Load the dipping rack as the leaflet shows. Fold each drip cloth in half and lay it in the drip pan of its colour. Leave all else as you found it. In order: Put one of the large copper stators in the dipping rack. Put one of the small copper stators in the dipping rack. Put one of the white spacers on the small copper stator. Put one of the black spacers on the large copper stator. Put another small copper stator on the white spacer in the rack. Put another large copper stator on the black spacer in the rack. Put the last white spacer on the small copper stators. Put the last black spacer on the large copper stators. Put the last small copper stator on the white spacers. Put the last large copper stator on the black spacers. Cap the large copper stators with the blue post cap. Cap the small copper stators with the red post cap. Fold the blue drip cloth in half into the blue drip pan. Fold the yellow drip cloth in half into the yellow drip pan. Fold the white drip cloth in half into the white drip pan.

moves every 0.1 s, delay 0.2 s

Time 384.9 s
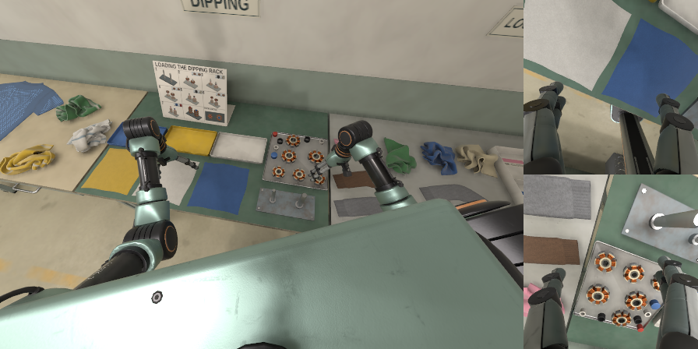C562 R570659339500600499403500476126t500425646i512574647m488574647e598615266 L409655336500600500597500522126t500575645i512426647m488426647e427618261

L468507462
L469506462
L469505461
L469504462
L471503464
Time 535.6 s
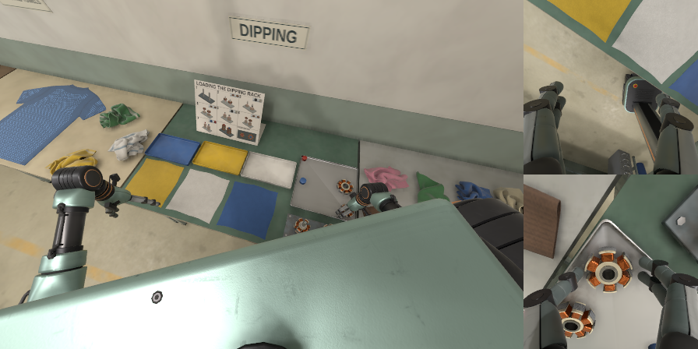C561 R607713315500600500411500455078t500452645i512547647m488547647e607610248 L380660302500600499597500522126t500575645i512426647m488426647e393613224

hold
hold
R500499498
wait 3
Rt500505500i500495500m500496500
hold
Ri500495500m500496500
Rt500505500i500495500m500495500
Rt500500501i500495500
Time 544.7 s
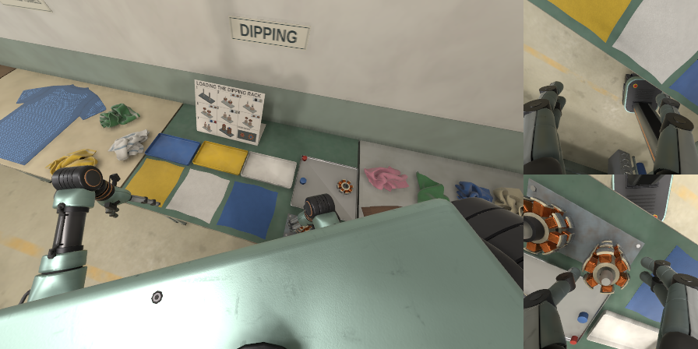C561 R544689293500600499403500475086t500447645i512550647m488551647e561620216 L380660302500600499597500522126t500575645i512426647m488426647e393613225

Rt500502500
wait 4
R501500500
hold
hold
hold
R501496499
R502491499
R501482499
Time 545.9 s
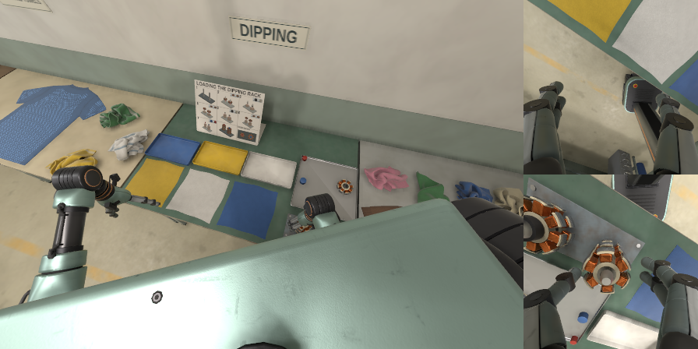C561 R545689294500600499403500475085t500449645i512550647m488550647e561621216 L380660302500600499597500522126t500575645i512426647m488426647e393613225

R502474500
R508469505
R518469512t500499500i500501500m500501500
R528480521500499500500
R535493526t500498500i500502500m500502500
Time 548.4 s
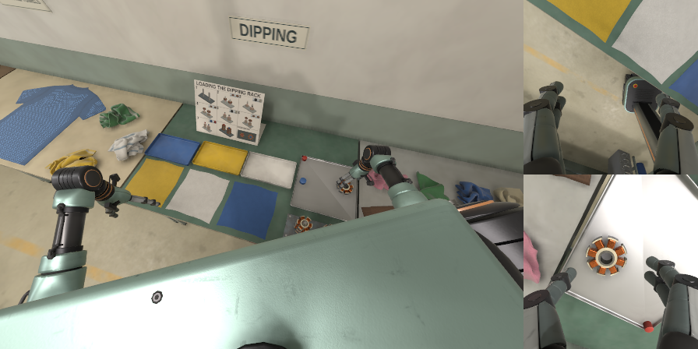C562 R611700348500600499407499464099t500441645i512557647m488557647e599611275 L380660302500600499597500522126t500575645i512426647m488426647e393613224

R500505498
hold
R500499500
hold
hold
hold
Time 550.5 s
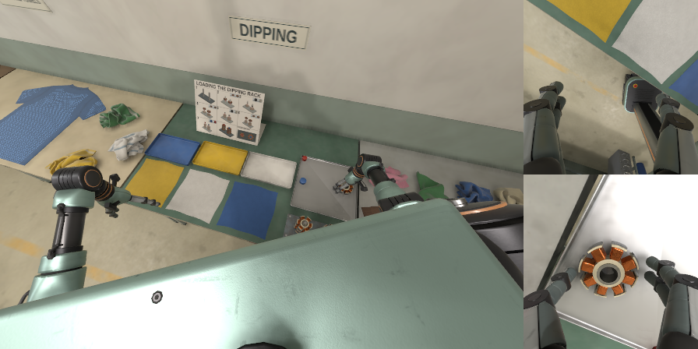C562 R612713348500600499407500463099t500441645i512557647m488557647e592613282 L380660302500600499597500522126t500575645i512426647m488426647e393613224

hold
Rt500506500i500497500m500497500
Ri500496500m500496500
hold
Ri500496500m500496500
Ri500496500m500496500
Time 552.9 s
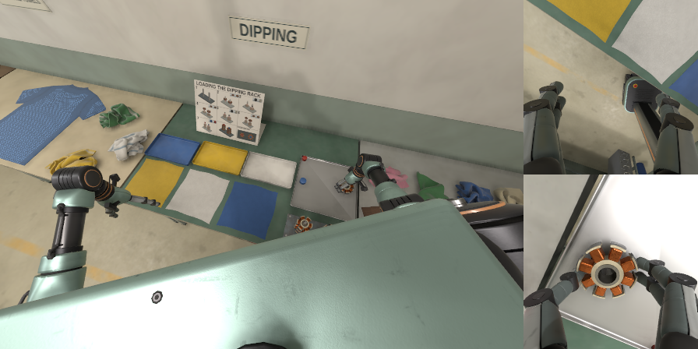C562 R611710348500600499407500463071t500454645i512542646m488542647e594613279 L380660302500600499597500522126t500575645i512426647m488426647e392613224

R494457488500502500500
R488460478500503500500
R482467468500505501500
R478474461500505501500
R477477459500505501500
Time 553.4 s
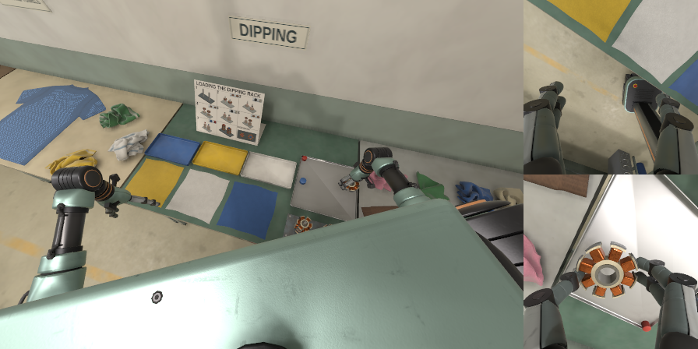C562 R607692340501600500405500468071t500454645i512542646m488542647e608608264 L380660302500600499597500522126t500575645i512426647m488426647e392613224

R476480459500505501500
R477480461499505501500
R478480462499505500500
R478480463500505500500
R477482462500505501500
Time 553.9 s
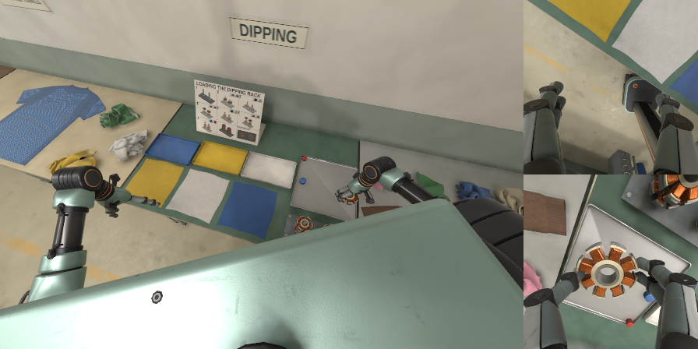C561 R595681320501600499403500476071t500454645i512542646m488542647e622593251 L380660302500600499597500522126t500575645i512426647m488426647e393613224

R476483461500505501500
R476487460500505501500
R476490458499505500500
R476495457499504500500
R477499460500504500500
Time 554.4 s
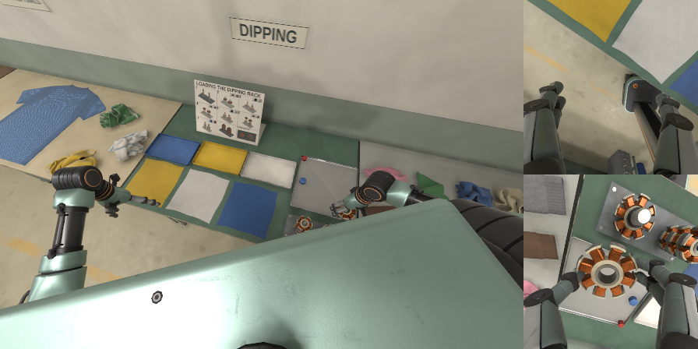C561 R583674300500600500401500485071t500454645i512542646m488542647e630578248 L380660302500600499597500522126t500575645i512426647m488426647e393613224

R481503467
R486506475
R492508486
R497508495
hold
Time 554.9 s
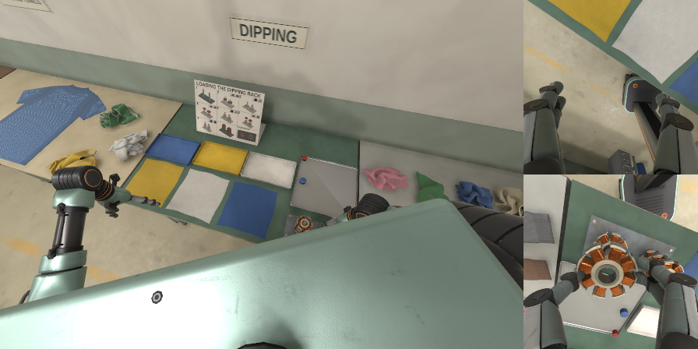C561 R574677285500600500401500489071t500454645i512542646m488542647e622588230 L380660302500600499597500522126t500575645i512426647m488426647e393613225

R500501500
hold
hold
hold
R500499498
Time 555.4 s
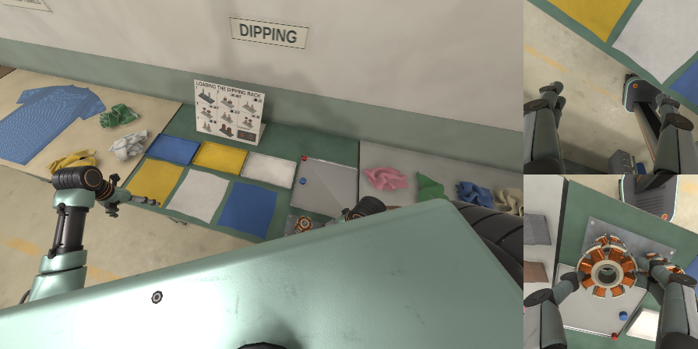C561 R574678285500600499401500488071t500454645i512542646m488542647e620590227 L380660302500600499597500522126t500575645i512426647m488426647e393613225

R500499498
R500500497
R499501498
R499502498
R500502499
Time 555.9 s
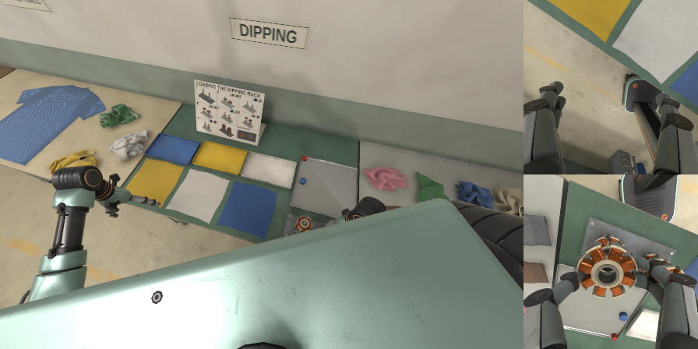C561 R574679284500600499401500488071t500454645i512542646m488542647e619591226 L380660302500600499597500522126t500575645i512426647m488426647e393613225

R500502499
R500502499
R500503499
R501503499
R500504499
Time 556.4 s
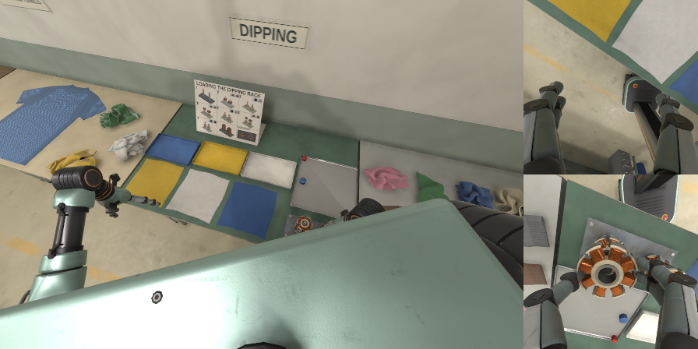C561 R574681285500600499401500488071t500454645i512542646m488542647e617593224 L380660302500600499597500522126t500575645i512426647m488426647e393613225

R499505499
R499504499
R499504498
R499504499
R499504499
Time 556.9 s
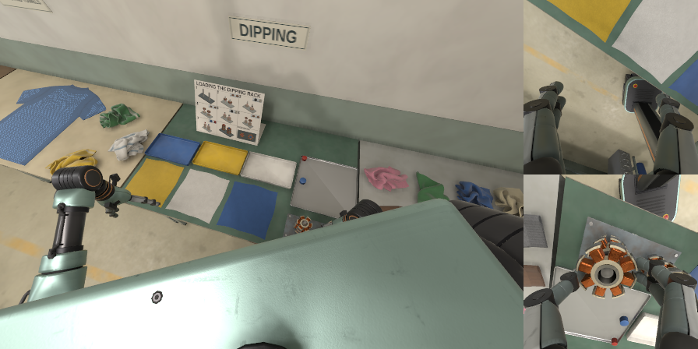C561 R574684285500600499401500488070t500454645i512542646m488542647e614596222 L380660302500600499597500522126t500575645i512426647m488426647e393613225

R499504499
R499504498
R499504499
R499504499
R499505499
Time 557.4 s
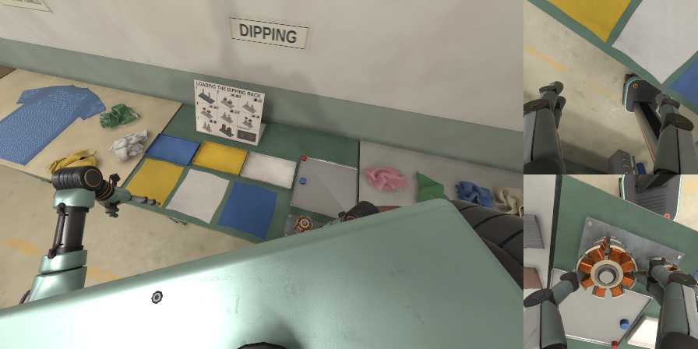C561 R574687285500600499401500488070t500454645i512542646m488542647e611598221 L380660302500600499597500522126t500575645i512426647m488426647e393613225

R499504499
R499504499
R499504499
R500498499
R500498499
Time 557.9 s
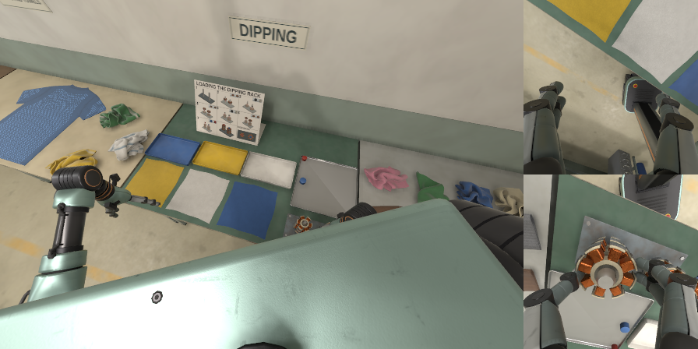C561 R574689285500600499401500488070t500453645i512541646m488541646e608600220 L380660302500600499597500522126t500575645i512426647m488426647e393613225

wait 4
R500499499t500524497i500483498m500483498
Rt500520498i500487499m500487499
Rt500507501i500499501m500499501
Rt500495501i500510501m500510501
Rt500491500i500513500m500512500
Rt500490499i500513499m500513499
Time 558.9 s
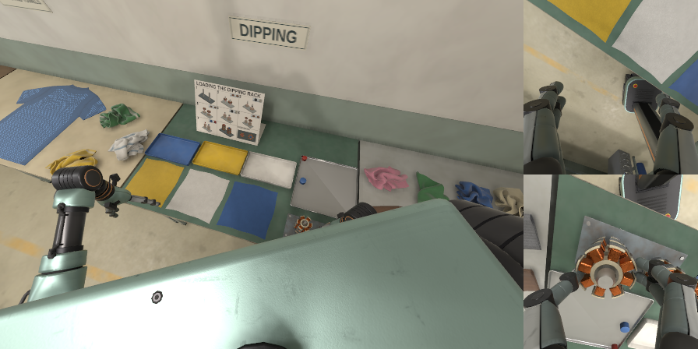C561 R574689285500600499401500488072t500453645i512542647m488543647e609600220 L380660302500600499597500522126t500575645i512426647m488426647e393613225

R500500499t500491499i500507499m500507499
R501500499500500500500t500491499i500502500m500502500
hold
Rt500492499
Rt500492499
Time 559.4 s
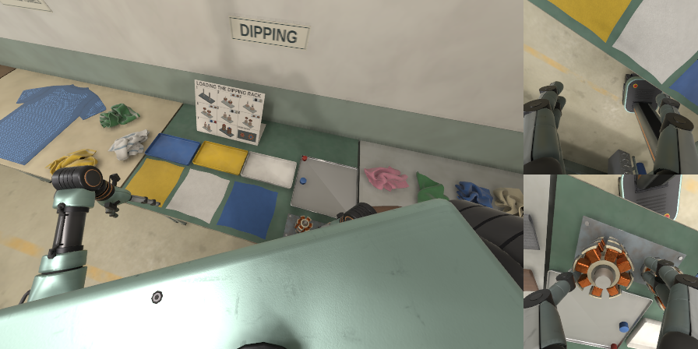C561 R574689285500600499401499488090t500447646i512554647m488554647e609600220 L380660302500600499597500522126t500575645i512426647m488426647e393613225

Rt500491499
hold
Rt500491499
Rt500491499
hold
R504498499
R504494499
R503485500t500501500
R501476501t500506501i500498500m500499500
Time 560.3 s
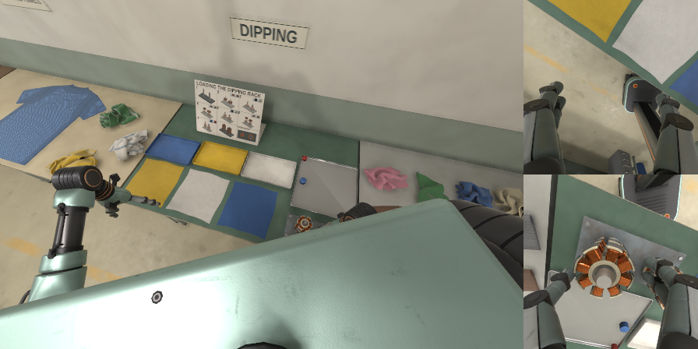C561 R574688285500600499401500488099t500438645i512554647m488554647e610599220 L380660302500600499597500522126t500575645i512426647m488426647e393613225

R498470507500497500500t500509501i500497500m500498500
R495468516500494500500t500503501i500499500m500500499
R493477528500490500500t500505500i500496500m500496500
R492491538499487500500i500495500m500495500
R491500543499485500500m500495500
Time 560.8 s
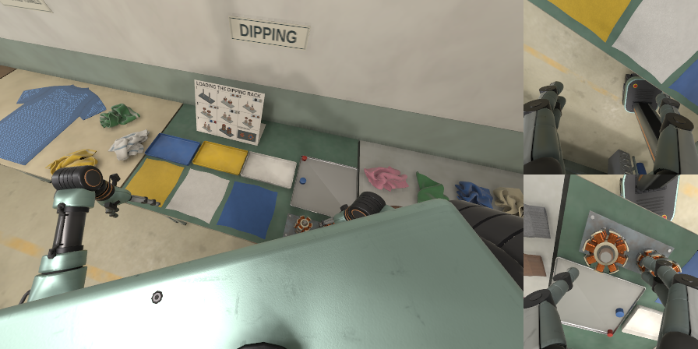C561 R572675291500600500402500480090t500445646i512552647m488553646e620593232 L380660302500600499597500522126t500575645i512426647m488426647e393613225

R490501544500485500500t500505500i500495500m500495500
R489502544501484500500t500503500i500495500m500495500
R489502545501484500500t500505500i500495500m500495500
R489504544500484500500t500509500i500495500m500495500
R489507543500484500500t500505500i500495500m500495500
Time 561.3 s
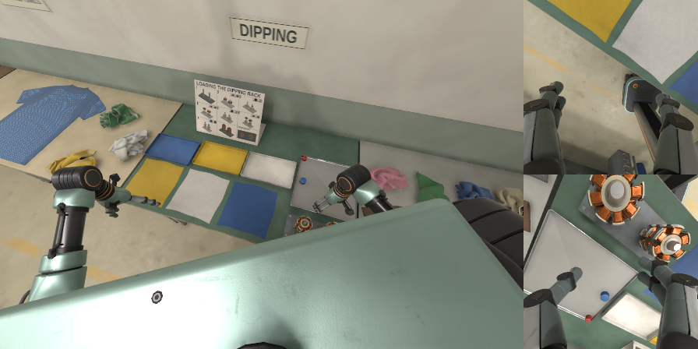C561 R567676315500600499411499454077t500451646i512545647m488545647e601614243 L380660302500600499597500522126t500575645i512426647m488426647e393613225

R489510543501484500500t500509500i500495500m500495500
R489512542501484500500t500502500i500495500m500495500
R489515540501484499500t500504500i500495500m500495500
R490517539501485499500t500505500i500495500m500495500
R491521538501485500500i500495500m500495500
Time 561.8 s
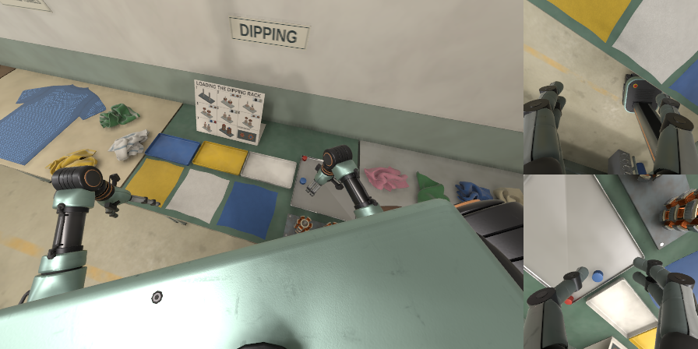C561 R561682337500600499428499431062t500459646i512538647m488538647e582624260 L380660302500600499597500522126t500575645i512426647m488426647e393613224

R491524538501484500500t500505500i500495500m500495500
R492529533501484500500t500502500i500499500m500499500
R494532527501485500500t500508498i500494499m500494499
R496533518501489500500t500502500i500499500m500499500
R499529510t500507499i500494499m500494499
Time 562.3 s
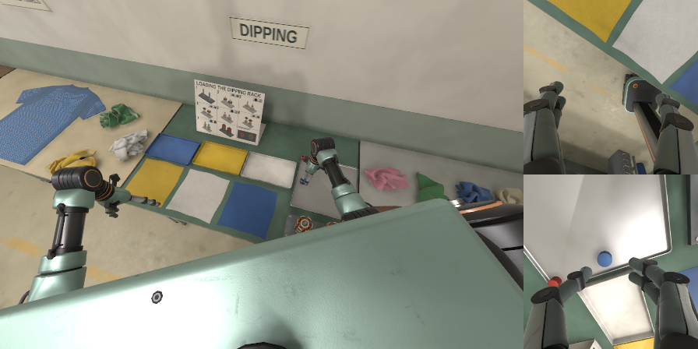C562 R557696355500600499450499414050t500466645i512533647m488533647e568623278 L380660302500600499597500522126t500575645i512426647m488426647e393613224

R501522502t500499501i500501501m500501501
R502514499i500501500m500501500
R502507499
Rt500498500m500501500
R501500499500500500500i500501500
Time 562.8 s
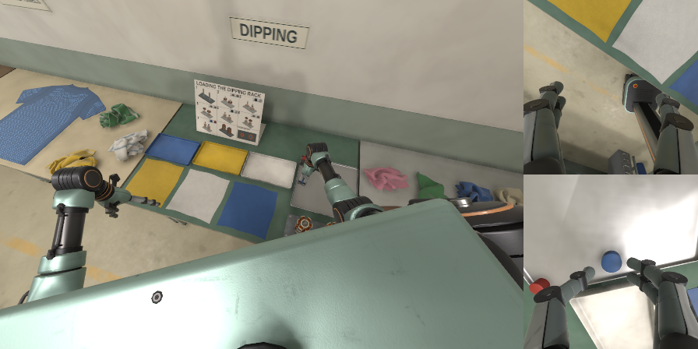C562 R556706358500600499454500411046t500468646i512531646m488532646e565622283 L380660302500600499597500522126t500575645i512426647m488426647e393613224

hold
R500499499
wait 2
R500501499
R500503499
R500505498
R500508498
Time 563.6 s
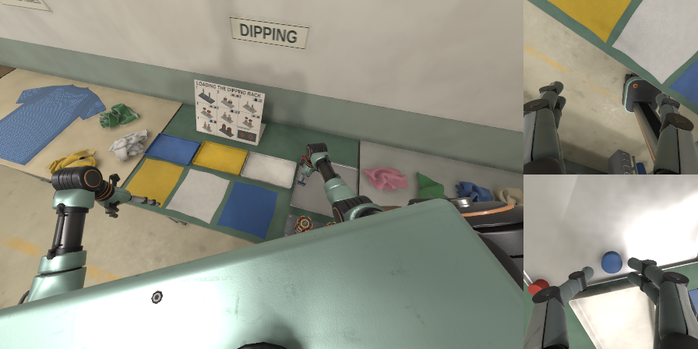C562 R556707358500600499454500411048t500467645i512532646m488532647e564621283 L380660302500600499597500522126t500575645i512426647m488426647e393613224

R501510498
R501510499
R501507499
R500505499
hold
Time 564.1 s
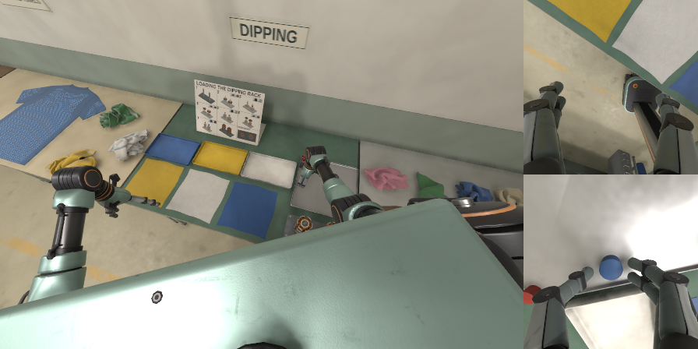C562 R556712358500600499454499411048t500467645i512532646m488532647e563621285 L380660302500600499597500522126t500575645i512426647m488426647e393613224

hold
hold
Rt500505500i500495500m500495500
hold
Rt500505500m500495500
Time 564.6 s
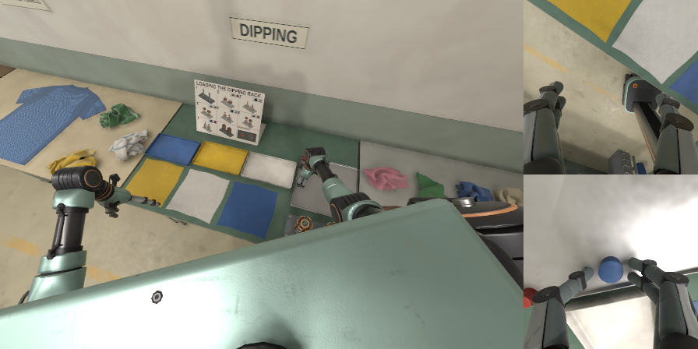C562 R556713358500600499454500411047t500467645i512531646m488531647e563621285 L380660302500600499597500522126t500575645i512426647m488426647e393613224

Rt500505500i500495500m500495500
Rt500505500i500495500m500495500
Rt500505500m500495500
Rt500505500i500496500m500495500
Rt500505500i500495500m500495500
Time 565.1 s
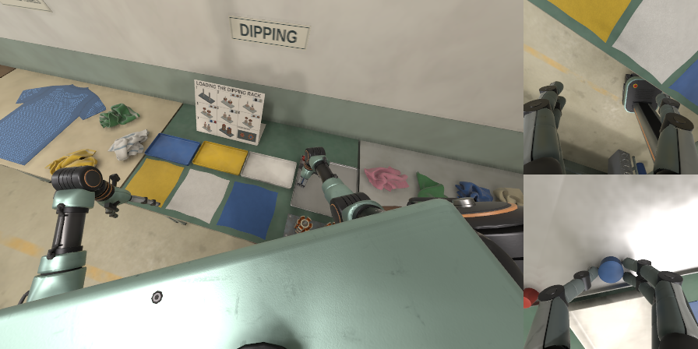C562 R556713358500600499454500411031t500475646i512524646m488524647e563621285 L380660302500600499597500522126t500575645i512426647m488426647e393613224

Rt500500499i500501500m500495500
Rt500508497i500495498m500495498
Rt500516494i500489496m500489496
Rt500520493i500486496m500487495
hold
R501497500t500518493i500485496m500486495
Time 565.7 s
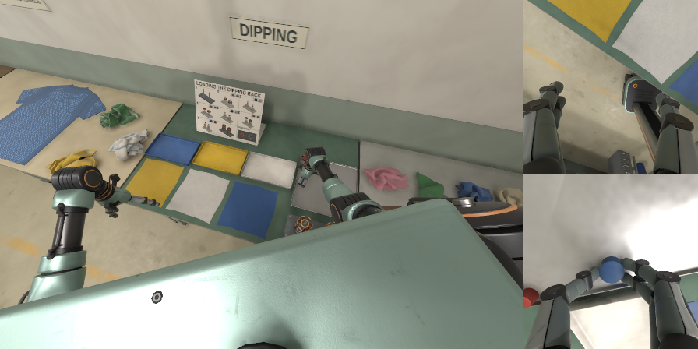C562 R556713358500600499454500411026t500478645i512522646m488521646e563621285 L380660302500600499597500522126t500575645i512426647m488426647e393613224

R500493499t500518493i500485495
R500487498t500519493m500485495
R500479498i500484495
R502469496500502500500t500519492
R504462489500506500500t500520492m500484495
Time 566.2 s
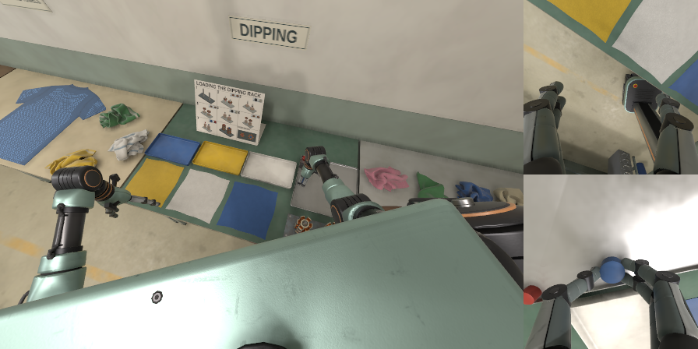C562 R556709358500600499454500411025t500479645i512522646m488521646e564622283 L380660302500600499597500522126t500575645i512426647m488426647e393613224

R507462479500511500500
R509468470500515500500
R511474462500518500500
R513477457499519500500
R514480455499519500500
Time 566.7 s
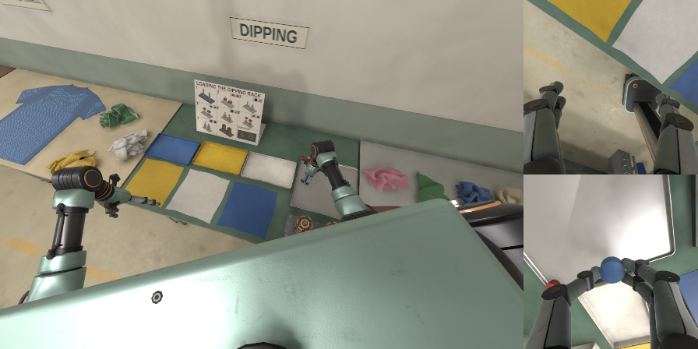C562 R559692348501600500439500421025t500479645i512522646m488520646e574625267 L380660302500600499597500522126t500575645i512426647m488426647e393613224

R512481455499518501500
R511482454500518501500
R512482455500518500500
R513483454499518500500
R513483454499518500500
